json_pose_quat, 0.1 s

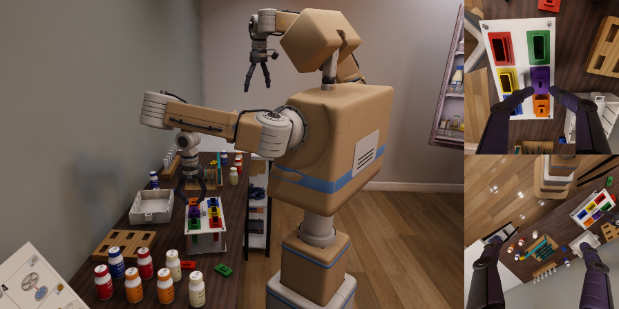R 380 -136 513, 2 0 -100, 0 100 0, 126, tips 0 -74 146, 0 74 147. L 377 245 146, 1 -1 -100, 66 75 0, 24, tips 0 21 146, 0 -20 147. Base. Camera -380 870 683, 63 -70 -35, -75 -67 -1
{"right": {"position": [0.380, -0.136, 0.513], "rotation": [0.011, 0.000, 1.000, 0.002], "gripper": 0.126, "thumb": [0.000, -0.074, 0.146], "index": [0.000, 0.074, 0.147]}, "left": {"position": [0.377, 0.245, 0.146], "rotation": [0.005, 0.350, 0.937, -0.004], "gripper": 0.024, "thumb": [0.000, 0.021, 0.146], "index": [0.000, -0.020, 0.147]}, "base": [0.000, 0.000, 0.000]}

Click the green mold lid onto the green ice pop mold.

{"left": {"position": [0.377, 0.245, 0.145], "thumb": [0.000, 0.020, 0.146]}, "base": [0.001, -0.001, 0.010]}
